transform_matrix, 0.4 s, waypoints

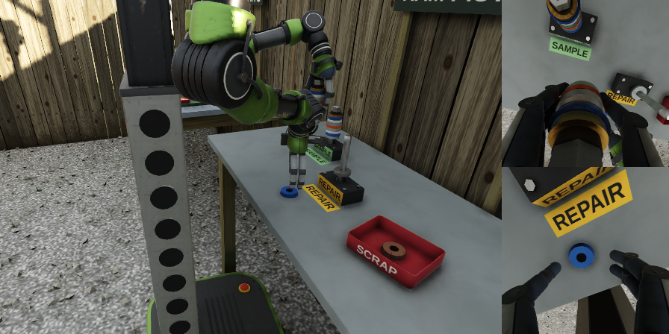R 252 -37 63, -1 -1 -100, -26 -97 1, 71, tips 0 -45 145, 12 43 147, -12 43 147. L 394 127 228, 0 0 -100, 26 -97 0, 42, tips 0 26 151, 12 -32 152, -12 -34 152. Base. Camera -107 -807 520, 25 86 -45, 96 -27 2
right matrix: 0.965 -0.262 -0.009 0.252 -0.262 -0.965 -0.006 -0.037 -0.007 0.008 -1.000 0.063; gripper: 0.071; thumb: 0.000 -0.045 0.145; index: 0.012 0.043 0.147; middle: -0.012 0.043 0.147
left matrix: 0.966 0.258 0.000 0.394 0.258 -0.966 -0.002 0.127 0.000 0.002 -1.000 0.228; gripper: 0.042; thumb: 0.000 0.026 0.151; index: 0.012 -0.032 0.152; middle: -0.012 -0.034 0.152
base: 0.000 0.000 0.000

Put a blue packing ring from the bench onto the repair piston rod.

right matrix: 0.965 -0.262 -0.002 0.248 -0.262 -0.965 0.003 -0.026 -0.003 -0.002 -1.000 0.062; index: 0.012 0.044 0.147; middle: -0.012 0.044 0.147
left matrix: 0.966 0.258 0.000 0.394 0.258 -0.966 -0.001 0.127 0.000 0.001 -1.000 0.230; gripper: 0.027; thumb: 0.000 -0.001 0.143; index: 0.012 -0.010 0.147; middle: -0.012 -0.012 0.148
